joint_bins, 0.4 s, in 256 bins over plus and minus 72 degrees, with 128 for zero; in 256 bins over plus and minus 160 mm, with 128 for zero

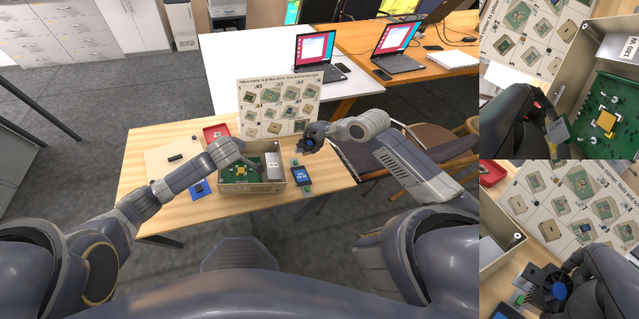R joints 77 68 -87 106 60 -63 15, 487 -291 172, 0 0 -100, 97 25 0, 33, tips 16 14 125, 16 79 125, 6 46 63, -10 43 56, -22 42 50. L joints 18 39 -72 107 8 -93 31, 447 10 142, 9 21 -97, -90 43 1, 20, tips 17 -22 107, 17 -70 107, 6 -45 64, -10 -42 57, -22 -41 52. Torso joints 585. Base. Head -2 57. Camera 103 -4 673, 54 -2 -84, -3 -100 0

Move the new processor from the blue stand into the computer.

128 128 128 128 128 128 128 48 128 128 128 128 128 128 128 128 128 128 128 128 128 128 128 104 132 137 109 116 116 159 13 128 128 128 128 128 128 128 128 128 128 128 128 128 128 128 128 128 128 128 128 128
